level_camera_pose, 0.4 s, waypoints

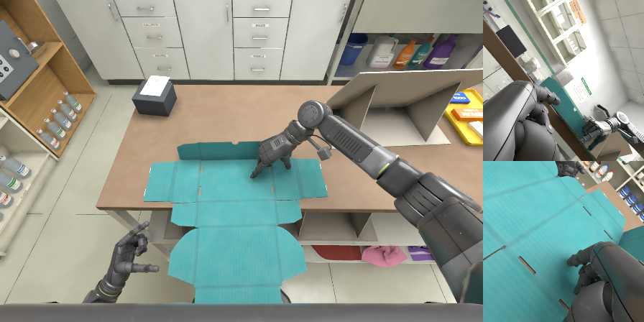R 91 601 381, 0 100 0, -96 0 -29, 73, tips 15 -13 123, 15 106 124, 6 44 74, -10 40 66, -21 39 60. L -243 624 160, 93 -29 23, 32 32 -89, 72, tips 15 12 123, 15 -105 124, 6 -44 74, -10 -40 66, -21 -39 60. Base. Head 0 55. Camera 1453, 0 82 57, 100 0 0
R523650345500600500404500471073t500500500i500500500m500500500r500500500l500500500 L439656290593471523532532411072t500500500i500500500m500500500r500500500l500500500 B500500500 E500500

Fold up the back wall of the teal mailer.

R523652345501600500404501472057t500504502i500499500r500500499 L457664288588456517534535413071i500500501 B500499500
